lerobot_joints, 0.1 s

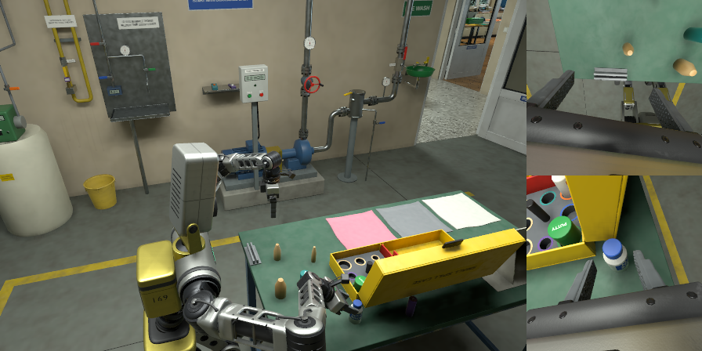R joints 113 47 -125 120 -138 59 94, 528 -195 95, 74 -2 -67, -3 -100 0, 55. L joints 115 51 -84 104 -67 110 46, 391 221 252, 0 0 -100, -21 -98 0, 110. Torso joints 366. Base. Camera 27 -861 1037, 26 83 -49, 95 -30 -2
{"right_j1.pos": 113.5, "right_j2.pos": 46.9, "right_j3.pos": -125.3, "right_j4.pos": 120.1, "right_j5.pos": -138.0, "right_j6.pos": 59.3, "right_j7.pos": 94.3, "right_grip.pos": 50, "left_j1.pos": 114.9, "left_j2.pos": 50.7, "left_j3.pos": -84.4, "left_j4.pos": 104.3, "left_j5.pos": -67.4, "left_j6.pos": 109.6, "left_j7.pos": 46.1, "left_grip.pos": 100, "t1.pos": 366.3, "forward.pos": 0.0, "left.pos": 0.0, "turn_left.pos": 0.0}

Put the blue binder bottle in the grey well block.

{"right_j1.pos": 113.2, "right_j2.pos": 46.7, "right_j3.pos": -125.3, "right_j4.pos": 119.7, "right_j5.pos": -138.2, "right_j6.pos": 59.2, "right_j7.pos": 94.4, "right_grip.pos": 50, "left_j1.pos": 114.9, "left_j2.pos": 50.7, "left_j3.pos": -84.4, "left_j4.pos": 104.3, "left_j5.pos": -67.4, "left_j6.pos": 109.6, "left_j7.pos": 46.1, "left_grip.pos": 100, "t1.pos": 366.2, "forward.pos": 0.2, "left.pos": 0.0, "turn_left.pos": 0.0}
